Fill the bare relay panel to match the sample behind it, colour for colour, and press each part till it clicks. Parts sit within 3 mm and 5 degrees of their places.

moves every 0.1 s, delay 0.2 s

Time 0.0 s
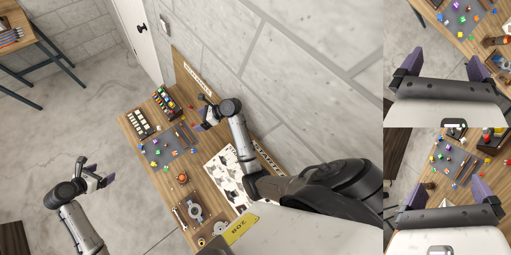C569 R506669324430571498522524595094e563659251 L398680267528582550592493460094e433653178 E465569

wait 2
R499502499501501500500
R498505498503503501500e505500491
R497507496506504502500e509500486
R496508494508506502500e511500481
R496509492510507503500e513500475
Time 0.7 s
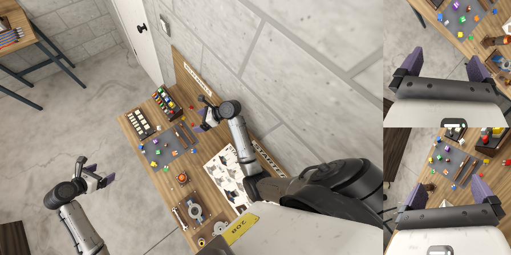C569 R505671323429570504525520595094e565659248 L398680267528582550592493460094e433653178 E465569

R496509490511508504500e515499471
R497507488513509505500e517497468
R497504486514510506500e518495466
R498501484514510506500e518493465
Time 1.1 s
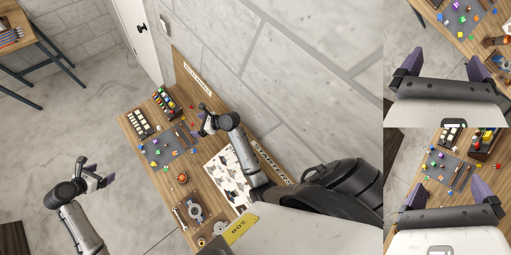C569 R503674320427564523535506593094e571659236 L398680267528582550592493460094e433653178 E465569

R500497482515509507500e518491465
R501493482515508507500e518489466
R503490481514508507500e517488468
R503488482512508507500e515488472
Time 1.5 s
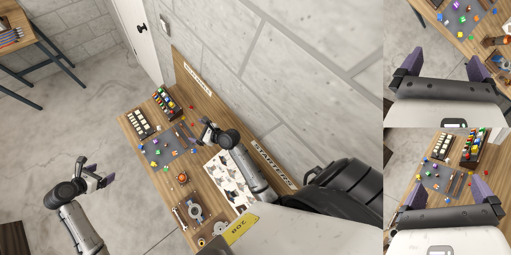C569 R503674312426550546548490587094e579655221 L398680267528582550592493460094e433653178 E465569

R504488484511507506500e513489476
R504488486509505505500e511490480
R504491489507504504500e508492485
R502494492505503503500
